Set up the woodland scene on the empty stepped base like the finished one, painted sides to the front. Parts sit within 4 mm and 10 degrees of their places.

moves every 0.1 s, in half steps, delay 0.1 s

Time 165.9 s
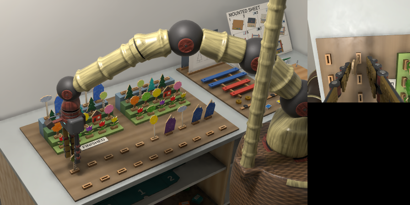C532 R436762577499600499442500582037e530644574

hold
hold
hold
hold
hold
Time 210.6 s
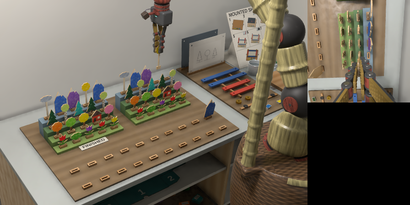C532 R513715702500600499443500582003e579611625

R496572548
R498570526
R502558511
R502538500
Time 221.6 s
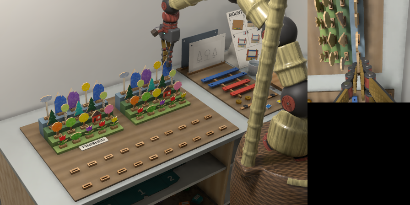C532 R523743721499600500443500582003e578626642

R503504497
R503498497502506500500
R502496498502512502500
hold
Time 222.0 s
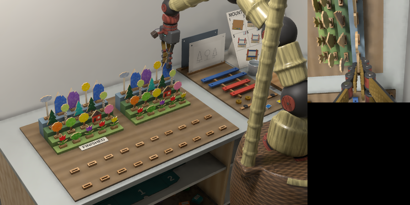C532 R523744721499600501445499584003e577627643

R502496498500504500500
R502496498
hold
R502496498500502500518
hold
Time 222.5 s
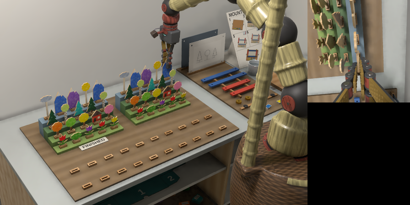C532 R523744721499600500447499585003e578627643

hold
hold
hold
hold
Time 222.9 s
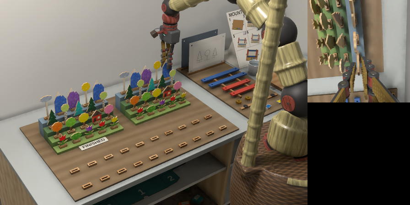C532 R523744721499600500447499585017e577627643

R504494499
R504484499
R502470498
R502446498502494502500
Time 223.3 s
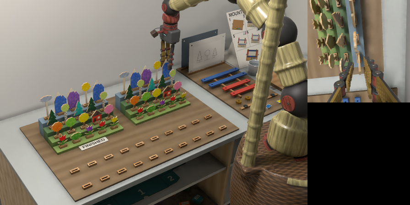C532 R523743721499600500448499585024e578626642

R503428497503488505540
R504426491507484508540
R509438477509480508540
R516452452510476510540
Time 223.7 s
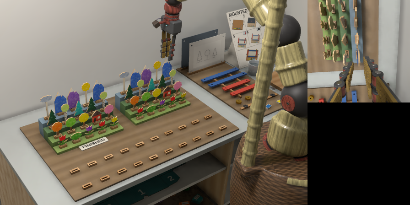C532 R524730720496600503441495581024e581619638

R524464427510474510540
R529472410510472510540
R531476402510470510540
R532482398510470510540
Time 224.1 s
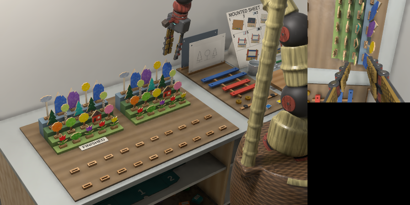C532 R528723706487599510428484567044e591605623

R531484400510472510540
R529484402508472510540
R528484408508472510540
R525488421508474510540
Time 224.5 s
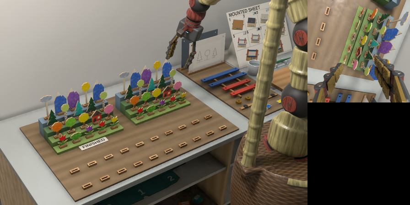C532 R534719684476596514417472548079e602595604

R521490439508476510540
R515492458507478508535e522488474
R509494475505480507500
R504494491503488505500
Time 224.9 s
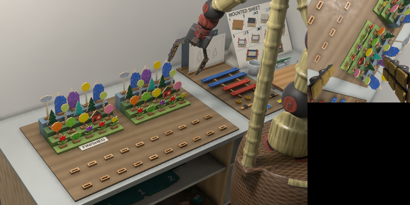C532 R538718670467593516412464530114e611591592

R503498497
hold
hold
hold
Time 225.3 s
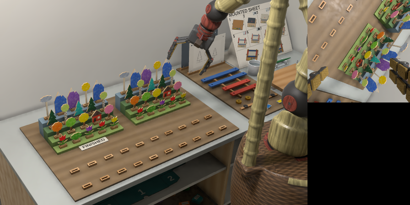C532 R538718669464592516411461524132e612591591

hold
hold
hold
hold
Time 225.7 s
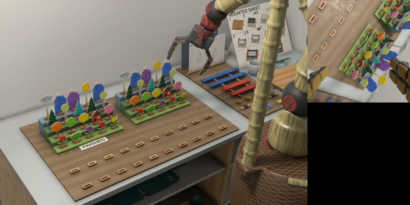C532 R538718669464592516411461524132e612591591

hold
hold
hold
hold
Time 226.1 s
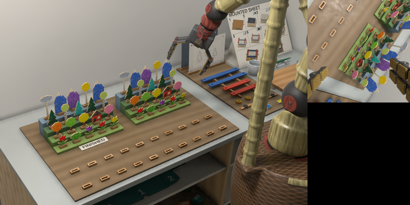C532 R538718669464592516411462524132e612591591

done
